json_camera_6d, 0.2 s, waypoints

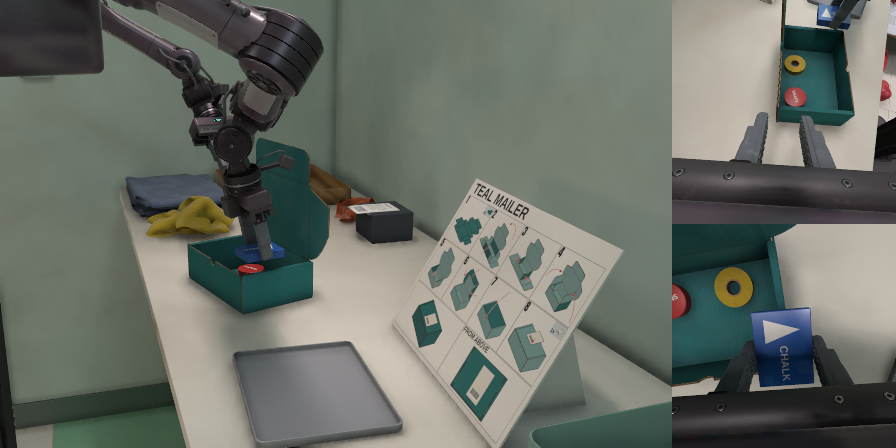R -143 45 1349, 17 92 37, 52 24 -82, 54. L -235 -136 1632, 41 82 -40, -82 14 -56, 32. Base. Camera 535, 1 -96 -27
{"right": {"position": [-0.143, 0.045, 1.349], "rotation": [0.841, -0.324, 0.434, 0.516, 0.235, -0.824], "gripper": 0.054}, "left": {"position": [-0.235, -0.136, 1.632], "rotation": [0.397, -0.559, -0.728, -0.820, 0.141, -0.555], "gripper": 0.032}, "base": [0.000, 0.000, 0.000]}

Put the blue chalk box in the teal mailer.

{"right": {"position": [-0.177, 0.034, 1.398], "rotation": [0.823, -0.335, 0.459, 0.545, 0.237, -0.804], "gripper": 0.051}, "left": {"position": [-0.235, -0.136, 1.632], "rotation": [0.397, -0.558, -0.729, -0.820, 0.141, -0.555], "gripper": 0.032}, "base": [0.000, 0.000, 0.000]}
